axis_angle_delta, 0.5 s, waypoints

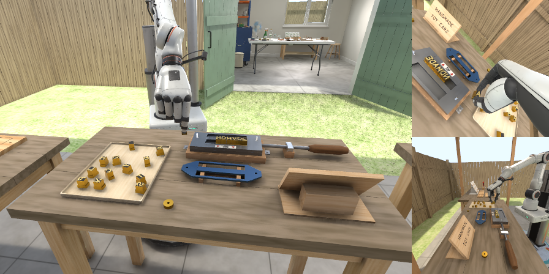R 544 25 962, -1 0 -100, 100 -6 -1, 6, tips 21 47 176, 23 84 178, 10 64 89, -15 60 80, -31 59 73. Base. Camera 1246 -39 1294, -86 17 -47, 20 98 -1

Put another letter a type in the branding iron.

position: 1.2 8.7 -0.4; rotation: 0.04 0.12 -0.99 14.3; gripper: 0.0; thumb: 0.2 1.3 -0.3; index: 0.1 -1.1 -0.3; middle: 0.0 0.0 0.0; ring: 0.0 0.1 -0.1; little: 0.1 -0.1 0.0
base: 0.0 0.0 0.0
